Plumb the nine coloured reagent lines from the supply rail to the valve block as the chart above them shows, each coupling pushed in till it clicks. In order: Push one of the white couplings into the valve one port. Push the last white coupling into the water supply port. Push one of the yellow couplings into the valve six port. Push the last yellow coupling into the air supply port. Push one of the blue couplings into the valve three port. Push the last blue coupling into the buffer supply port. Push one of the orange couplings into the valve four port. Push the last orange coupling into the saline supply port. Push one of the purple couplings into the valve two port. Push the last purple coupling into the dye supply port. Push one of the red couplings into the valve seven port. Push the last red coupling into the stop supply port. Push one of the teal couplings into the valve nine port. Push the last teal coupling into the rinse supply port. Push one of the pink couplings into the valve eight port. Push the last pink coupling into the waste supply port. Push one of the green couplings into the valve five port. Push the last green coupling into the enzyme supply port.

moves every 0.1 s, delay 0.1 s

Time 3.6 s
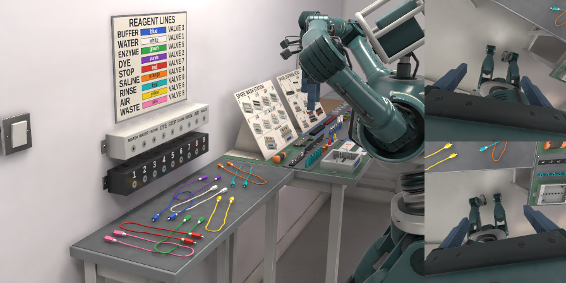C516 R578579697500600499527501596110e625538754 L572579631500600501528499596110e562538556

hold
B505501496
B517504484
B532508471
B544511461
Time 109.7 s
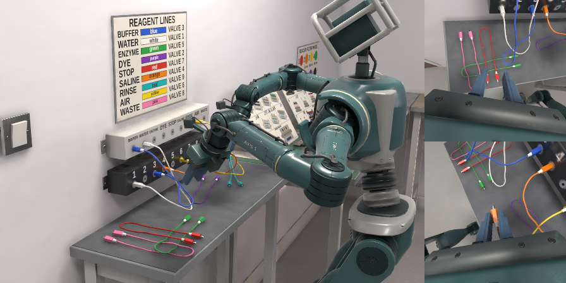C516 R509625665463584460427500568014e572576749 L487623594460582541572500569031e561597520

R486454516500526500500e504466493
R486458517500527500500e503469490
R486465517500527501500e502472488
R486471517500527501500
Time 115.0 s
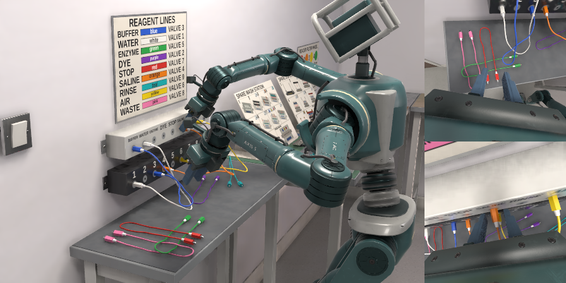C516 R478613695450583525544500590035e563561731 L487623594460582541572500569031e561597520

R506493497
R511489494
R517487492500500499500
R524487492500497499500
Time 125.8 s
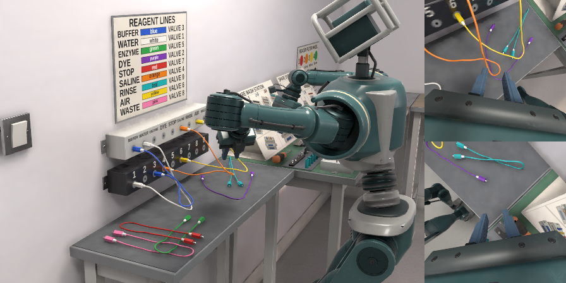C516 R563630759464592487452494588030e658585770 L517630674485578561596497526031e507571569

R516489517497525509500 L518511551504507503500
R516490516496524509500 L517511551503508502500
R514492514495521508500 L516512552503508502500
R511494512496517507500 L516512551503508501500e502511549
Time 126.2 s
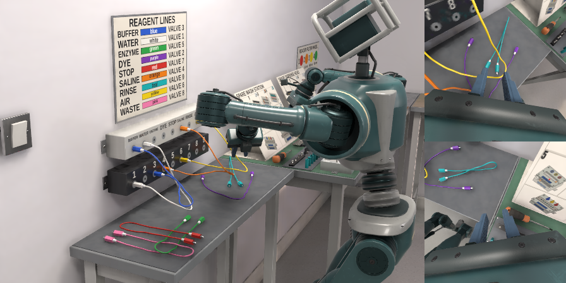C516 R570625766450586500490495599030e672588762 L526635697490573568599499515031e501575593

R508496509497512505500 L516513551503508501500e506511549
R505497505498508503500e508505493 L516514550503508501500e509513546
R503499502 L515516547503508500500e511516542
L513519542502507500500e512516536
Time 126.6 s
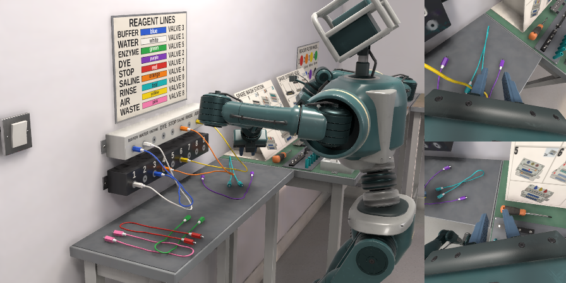C516 R574623770444582506511500599030e679589757 L534641720498570571600500503031e504580616

R500500500500500500500 L509520533502505501500e511514529
L505520522502503501500
L501516512
L499513504500501500500
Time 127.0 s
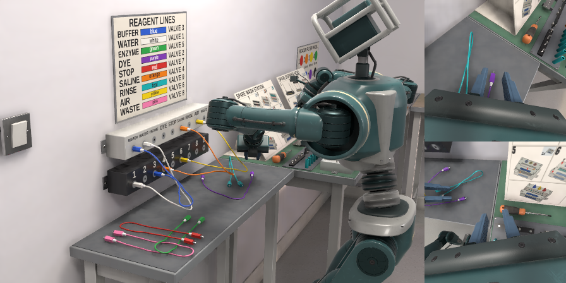C516 R574623771443582507511500599030e679591757 L539650735504568573600500494031e509587629

hold
L499502500
hold
hold
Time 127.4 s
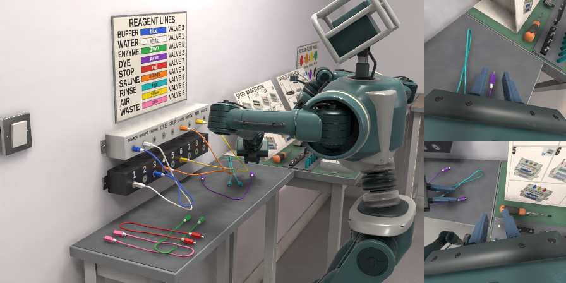C516 R574623771443582507511500599030e679591757 L539654736505568573600500493031e509589630

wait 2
L499500500
hold
L499499500
hold
L500500500
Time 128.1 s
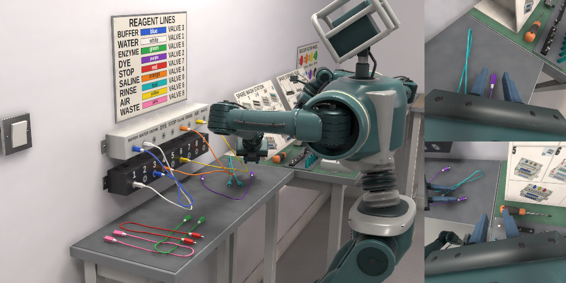C516 R574623771443582507511500599030e679591757 L539654736505568573600500493031e509589630

hold
L500505500
L501512500
L502519500501501501500
L502524500
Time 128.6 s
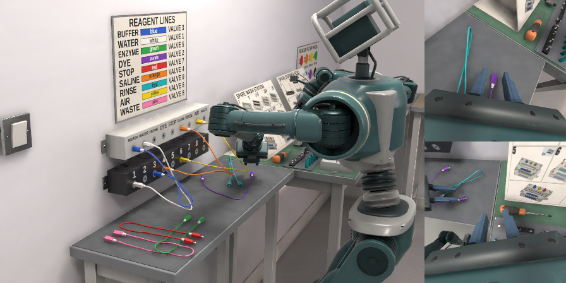C516 R574623771443582507511500599030e679591757 L539657736505568573600500493031e510594630

L501522500
L501516500
L501509500
L500504500
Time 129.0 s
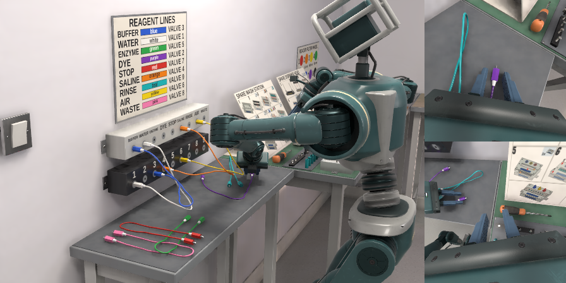C516 R574623771443582507511500599030e679591757 L540665736505568573600501492031e511599630

hold
hold
L500500500500500500469
hold
hold
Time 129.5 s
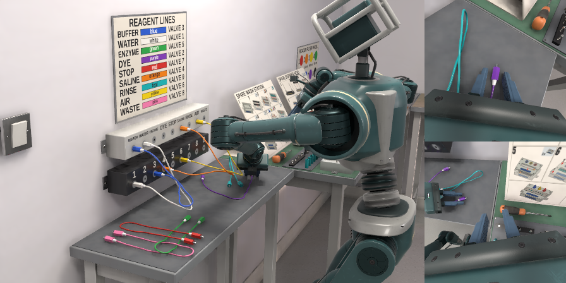C516 R574623771443582507511500599030e679591757 L540666736505568573600501492030e511600630

hold
hold
hold
hold
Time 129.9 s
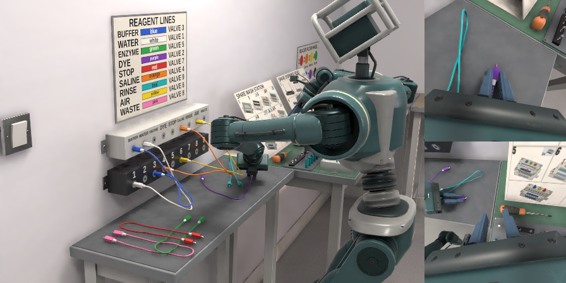C516 R574623771443582507511500599030e679591757 L540666736505568573600501492012e511600630

hold
L500496500
L500490500e499489502
L501481499
L504472498
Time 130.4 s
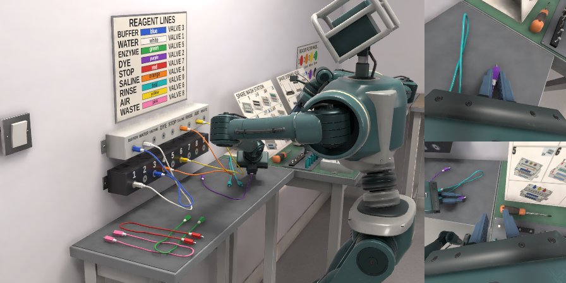C516 R574623771443582507511500599030e679590757 L540663736505568573600501492012e510598631

L506462498
L506454498
L504451496499498499500e498460496
L502450495497495499500
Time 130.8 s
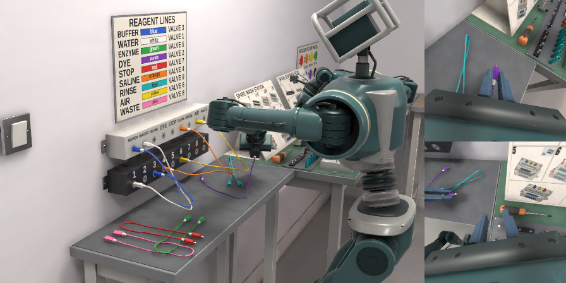C516 R574623771443582507511500599030e679590757 L542645735505568573600501493012e509587629

L496451494494490499500
L490453493492486498500
L487453491492483497500
L487452491492481497500e510464498
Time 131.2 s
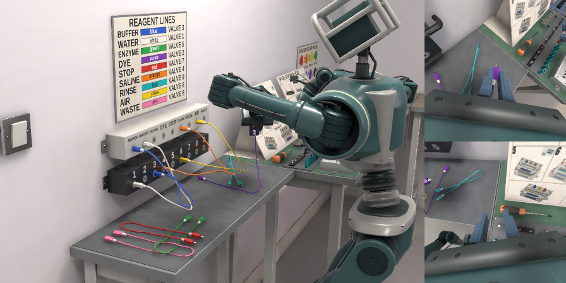C516 R574623771443582507511500599030e679590757 L539624732495575566599498510012e510569628

L489451492494483497500e512465498
L493449494497485498500
L495447494500486498500
L496446495502487498500
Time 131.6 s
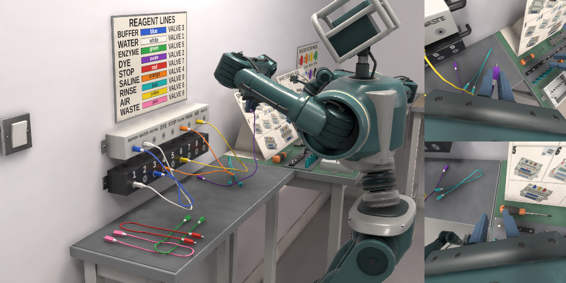C516 R574623771443582507511500599030e679590757 L535601728482580558593496535012e515554627

L497446497503488499500e514473496
L498446498503489500500e516473497
L499449499504490500500e515477497
L499454499505490499500
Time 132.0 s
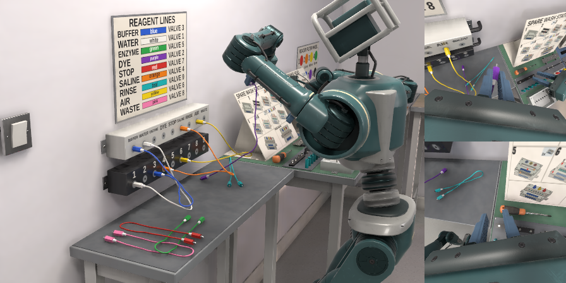C516 R574623771443582507511500599030e679590757 L534577726472577557585493552012e521543625

L499460499505490499500
L500465499506491499500
L500468499507491498500
L499467499507491498500
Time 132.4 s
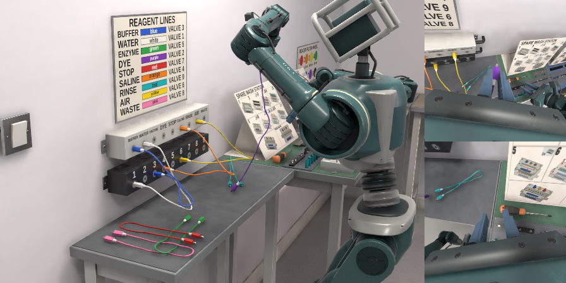C516 R574623771443582507511500599030e679590757 L534560726465573559577486563012e526536624

L499463498507492498500e514486497
L500457495506492498500e516484495
L500451491506493498500e516484495
L500448489506494499500
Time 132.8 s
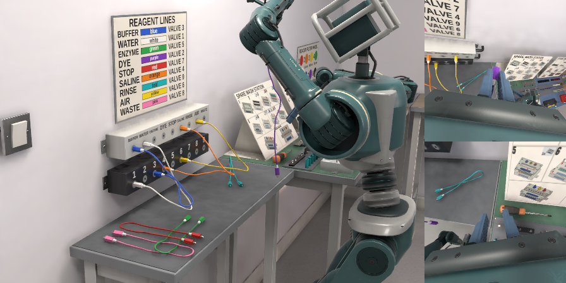C516 R574623771443582507511500599030e679590757 L533542724460569561567477570012e532530623

L499449485505494499500
L498452481504494499500
L496458476504494500500
L494465472503495500500
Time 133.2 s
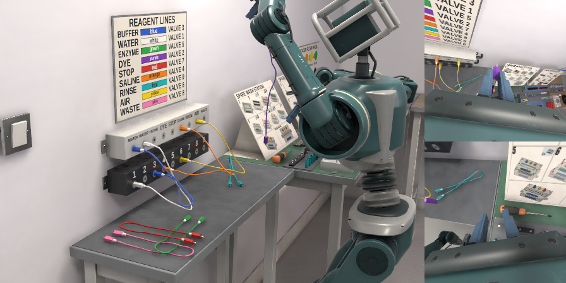C516 R574623771443582507511500599030e679590757 L533521717455565562560471574012e539524620

L492474469502495501500e504490479
L490481466501495501500e501492475
L487487463499496502500e496496474
L484491461498497502500e493499472
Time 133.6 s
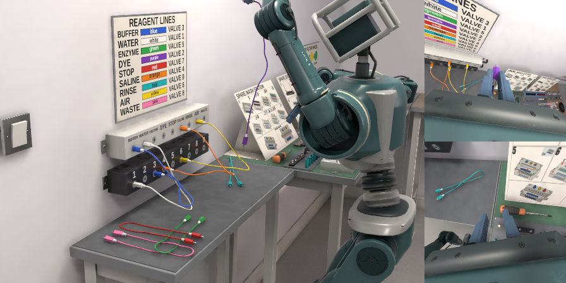C516 R574623771443582507511500599030e679590757 L529510702450562560555470578012e540520611

L481496460497497503500
L477500461496497503500
L472501465496497503500
L468503468495497503500
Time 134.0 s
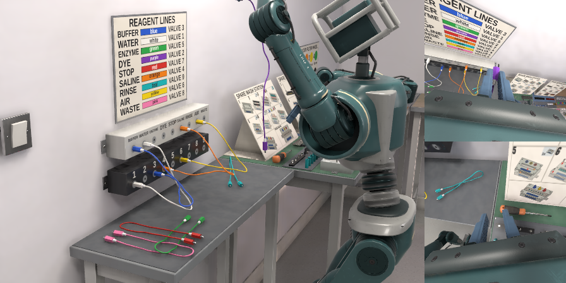C516 R574623771443582507511500599030e679590757 L520508685444563555553476581012e536520599

L465505471495497503500e490507480
L464507474495497502500e491507482
L464510478495497502500
L464512482495498502500
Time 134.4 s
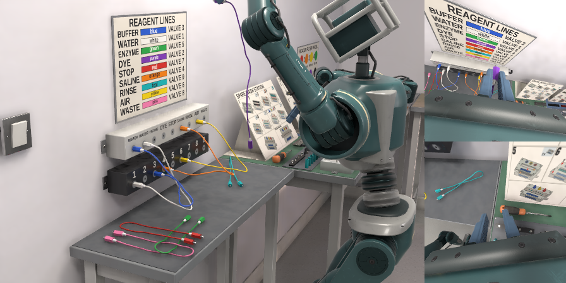C516 R574623771443582507511500599030e679590757 L504510672440564548550484585012e531524590

L466514486495498501500
L468516489496498500500
L470521493496498499500
L472529496496499499500
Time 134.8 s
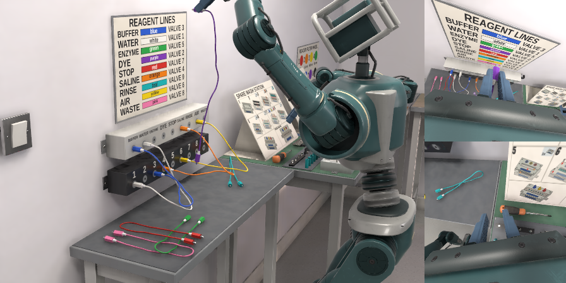C516 R574623771443582507511500599030e679590757 L489517666438567542548490587012e526529586

L476538497496499499500e487515489
L480545498497499499500e487517486
L485548497497499498500e487520486
L490548495497499497500e488520486
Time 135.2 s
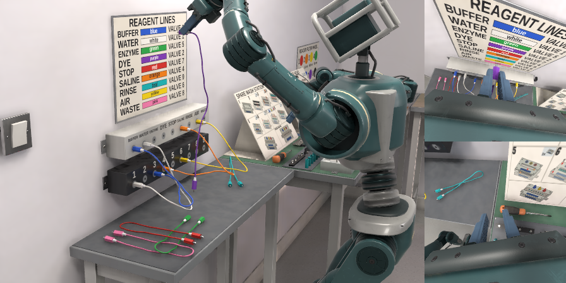C516 R574623771443582507511500599030e679590757 L479535665438570537546494588012e520535581

L495544492497499498500e491518485
L499539490497500498500e494515484
L503535488497500497500
L505534486497500497500
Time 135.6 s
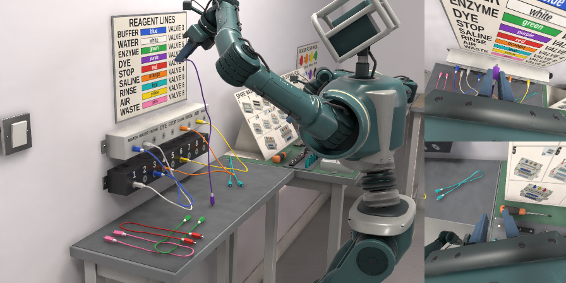C516 R574623771443582507511500599030e679590757 L477554661440573533546497589012e516544575

L506535484498500497500
L507537482498499497500
L508540480498499498500
L508543478498500498500e503519475
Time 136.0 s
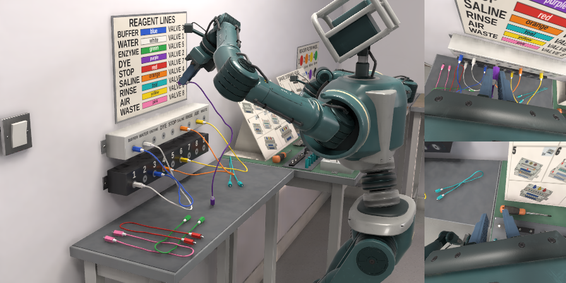C516 R574623771443582507511500599030e679590757 L480570654443576530545498589012e515551566

L508544475498500498500e506521471
L508545472e508524470
L507545471499500499500
L504545472
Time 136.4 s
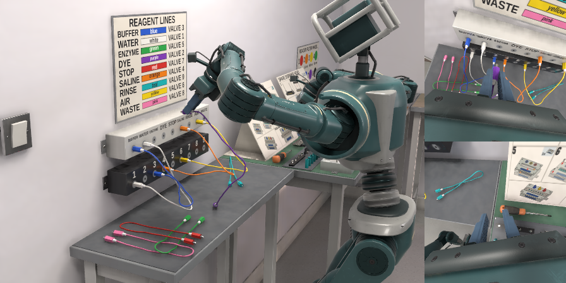C516 R574623771443582507511500599030e679590757 L483590642444578529545499590012e517561554

L500543476
L497541479501501501500
L491540484502501502500
L485539489502500503500
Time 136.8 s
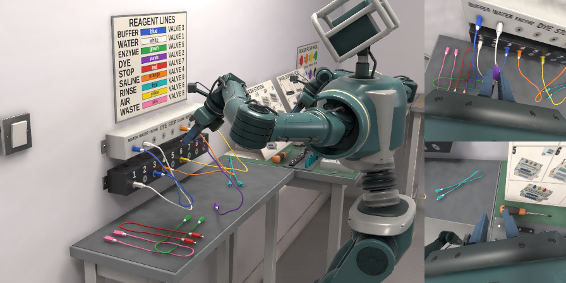C516 R574623771443582507511500599030e679590757 L482611631443577530546498589012e524576540

L479539499502499505500
L477538507502499507500
L477536512502499507500e487505513
L477534514502499505500e484503517
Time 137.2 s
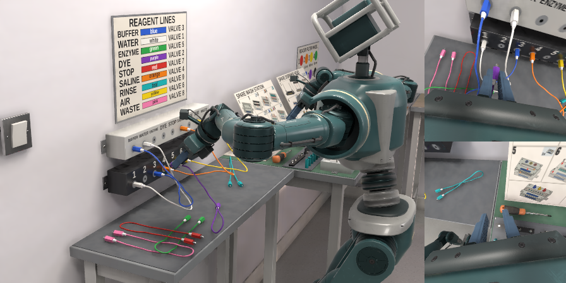C516 R574623771443582507511500599030e679590757 L474626632437571532545500589012e524580540

L479529516501500503500
L481525517500500502500
L484518517
L487512515
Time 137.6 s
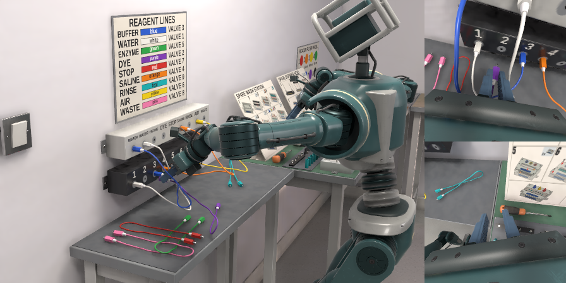C516 R574623771443582507511500599030e679590757 L465639639434568532544500590012e516582548

L491507510
L495504506
L498501503
hold
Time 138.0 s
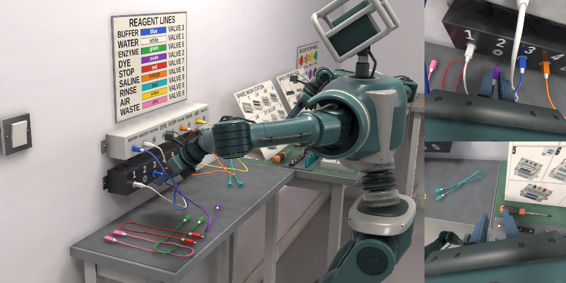C516 R574623771443582507511500599030e679590757 L461642643434568532544500590012e512583554

hold
hold
hold
L496498501
L492497502
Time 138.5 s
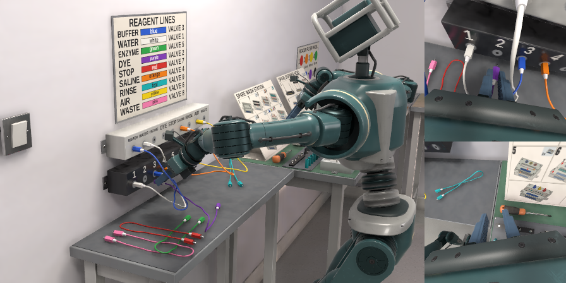C516 R574623771443582507511500599030e679590757 L461642644434568532544500590012e512583554

L490497504
L489497504
L490498503500499500500
L491499504
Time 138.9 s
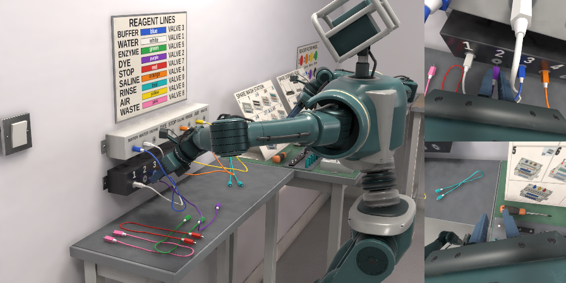C516 R574623771443582507511500599030e679590757 L456640645434568532544500590012e511583556

L492500504
L491499505e497496506
L490499505
L490499505
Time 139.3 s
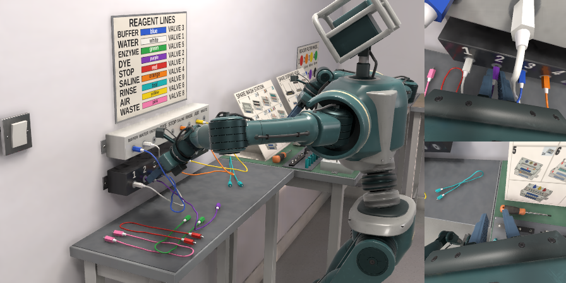C516 R574623770443582507511500599030e679590757 L454640646435569531543500590012e510582558

hold
L492500504
hold
hold
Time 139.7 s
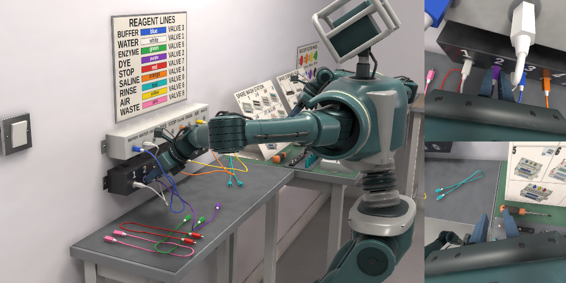C516 R574623770443582507511500599030e679591757 L453641646434569531543500590012e509582559

hold
hold
hold
L498499501
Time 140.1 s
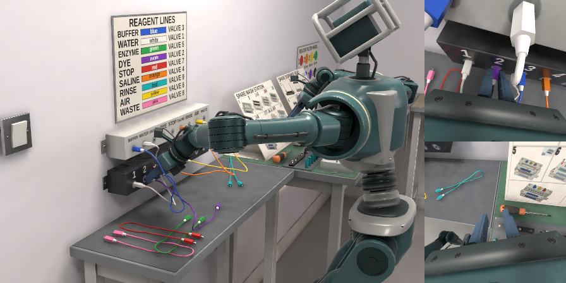C516 R574623770443582507511500599030e679591757 L453641646434569531543500590012e509582559

L501499500
L502499500
L502499500
hold
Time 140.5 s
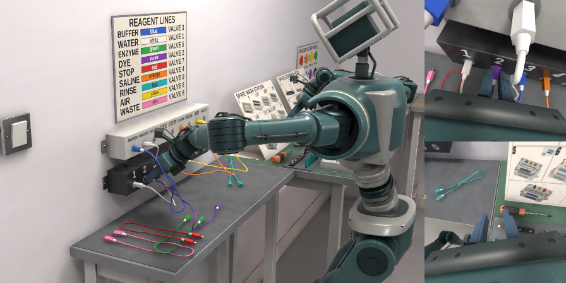C516 R574623771443582507511500599030e679591757 L453641646434568532543500590012e510582559

hold
L502499500500501500518
hold
L502499499500500500500
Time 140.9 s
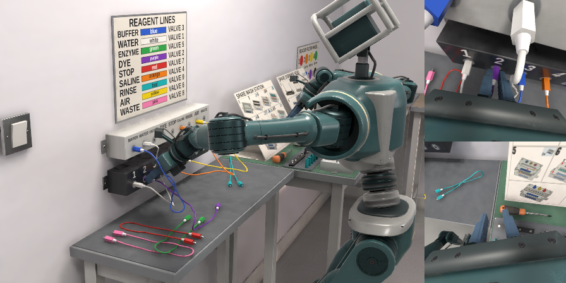C516 R574623771443582507511500599030e679591757 L454640646434568532544500590017e510582558

hold
L500501500
hold
L501499500
L503497499
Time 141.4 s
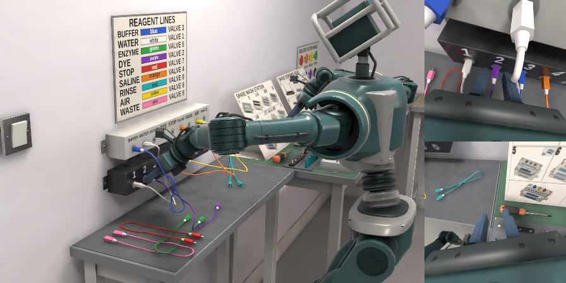C516 R574623771443582507511500599030e679591757 L454640646434568532544500590030e510582558

L506494497
L510490495
L514485493
L519480491
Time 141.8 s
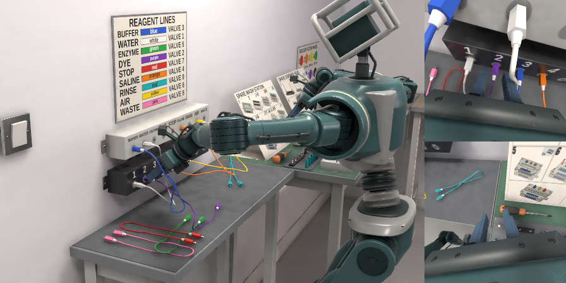C516 R574623771443582507511500599030e679591757 L457638645434568532544500590030e511582556

L524477489500500499500
L529475486500500498500e514491482
L531475483499501497500
L531478480498502495500
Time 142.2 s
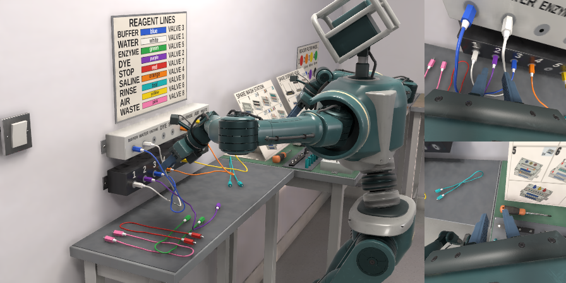C516 R574623771443582507511500599030e679590757 L467627640435569532544500590030e517579548

L528484475498504494500
L524490469498507493500
L519496463499510494500
L514501457499511495500
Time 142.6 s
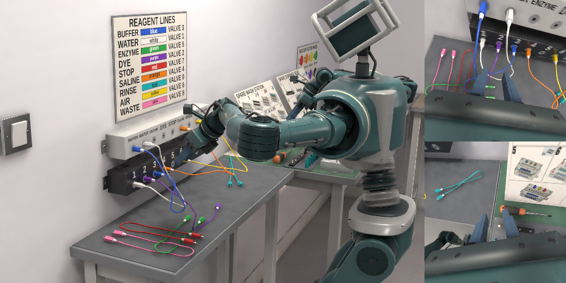C516 R574623771443582507511500599030e679590757 L480620628443575534550499587030e528580536

L509504454498511497500
L507506453497512498500
L506506456496511498500e543522483
L506505462496509499500
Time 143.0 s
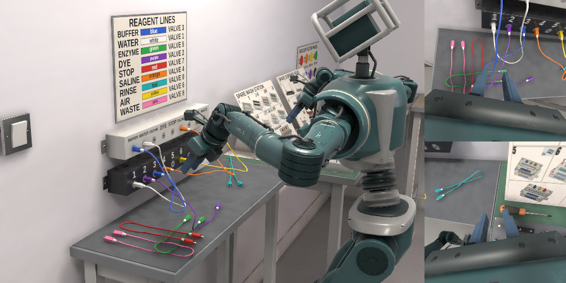C516 R574623771443582507511500599030e679590757 L485621608454579541564498577030e550589523

L504504471497506499500
L503503480498504498500
L501501489499503499500
L500501495
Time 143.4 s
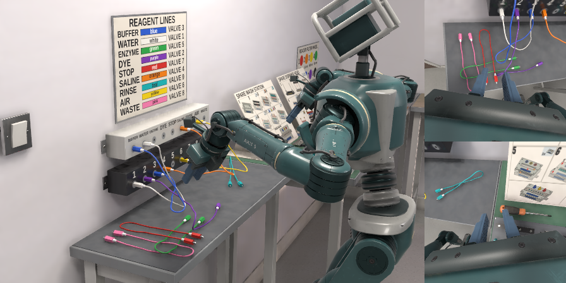C516 R574623771443582507511500599030e679590757 L487623595460581542572499570030e562595520

L500500499
hold
hold
B500502500
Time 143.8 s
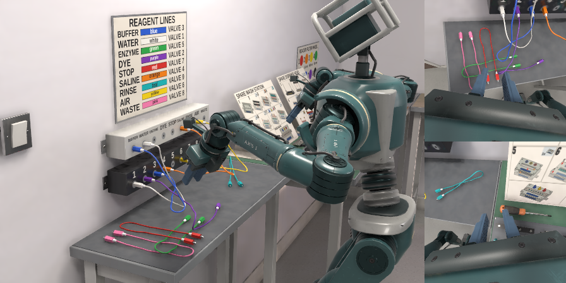C516 R574623771443582507511500599030e679590757 L487623594461582542573500569030e562595520

B500507500
B500515500
B500522500
B500527500
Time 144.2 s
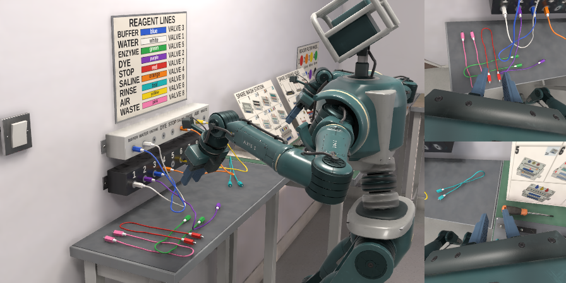C516 R573623768443582506511500599030e678590754 L486623591460582542573500569030e561595517

B500530500
B500531500
B500530500
B500526500
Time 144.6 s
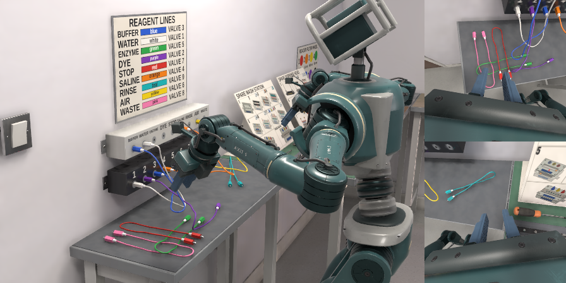C516 R567623756443582507511500599030e672590742 L480623579460582542573500569030e555595505

B500520500
B500513500
hold
hold
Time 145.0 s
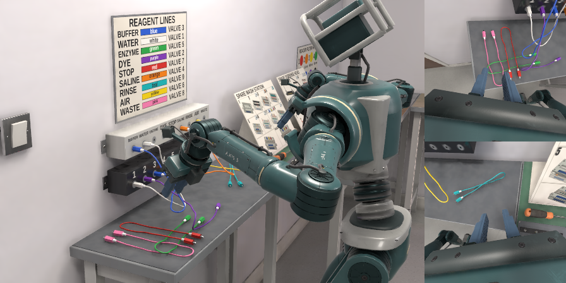C516 R563623747443582507511499599030e668590734 L476623571461582542573499569030e551595497

hold
hold
hold
hold
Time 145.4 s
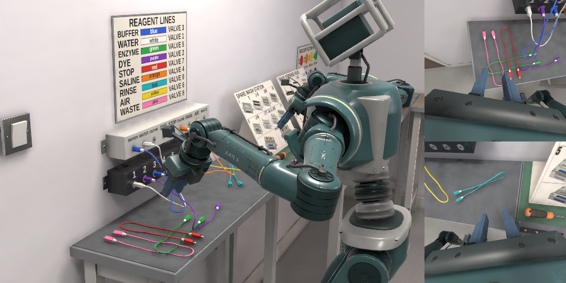C516 R563623748443582507511500599030e668590734 L476623571460582542573500569030e551595497

hold
L502501506500502500500
L505503512500504500500
L508506522500506500500
